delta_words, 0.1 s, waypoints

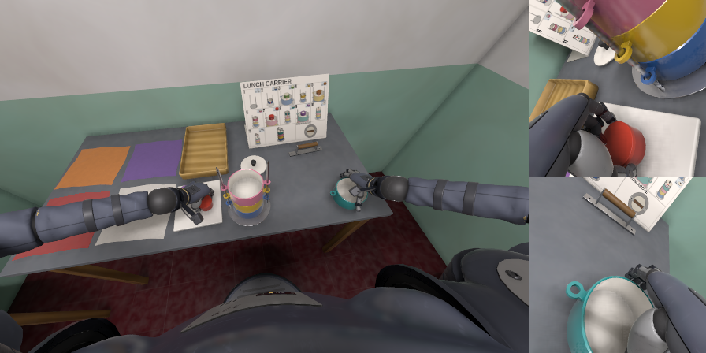R 340 616 362, 0 100 0, -12 0 99, 96, tips 15 -32 111, 21 123 112, 4 124 114, -13 124 111, -29 119 91. L -234 621 320, -12 99 8, -52 0 -86, 33, tips 15 -14 124, 15 -80 126, 6 -44 69, -10 -40 61, -21 -40 55. Base. Head -9 54. Camera 656, 0 81 58, 100 0 0

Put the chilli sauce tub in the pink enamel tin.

R down 1 away 2 tipaway 0t500504502i500501499m500500499r500500499l500500499 L up 4 away 1 close 14t500493499i500507499m500500498r500500498l500500499 B500500501 E500499
